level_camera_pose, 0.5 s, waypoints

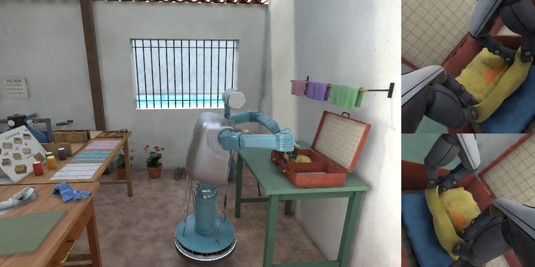R 624 599 1484, 5 100 0, 86 -4 51, 2, tips 20 30 124, 22 48 125, 7 45 125. L 619 597 1601, 4 100 0, -99 4 17, 0, tips 13 -37 123, 22 -49 125, 4 -42 122. Base. Camera 682, 0 27 96, 100 0 0
R656650621505600500586496551002t500500500i500500500m500500500 L655649650504600500401504517000t500500500i500500500m500500500 B500500500

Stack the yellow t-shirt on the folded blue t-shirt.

R651653621497600500585502552000t499530489i497482491m498493495 L650653651498600500401498515000t505476490i496521490m501504498
